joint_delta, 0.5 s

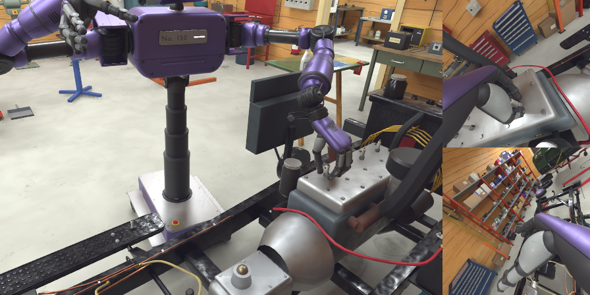R joints 74 76 -22 145 57 -97 148, 622 -459 1493, 85 46 -27, 44 -89 -14, 168, tips 26 -19 216, 37 182 218, 7 183 219, -22 184 213, -49 181 180. L joints 100 37 -117 89 56 -62 86, 914 356 898, -2 3 -100, -94 -33 1, 26, tips 27 -55 217, 37 -108 219, 7 -108 219, -22 -109 213, -48 -112 191. Torso joints 493. Camera 1799 -674 1677, -77 43 -47, 46 88 5

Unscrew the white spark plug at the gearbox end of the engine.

R500493502500497489499500t500500500i500500500m500500500r500500500 L514569475487647754064499t500500500i500500500r500500500
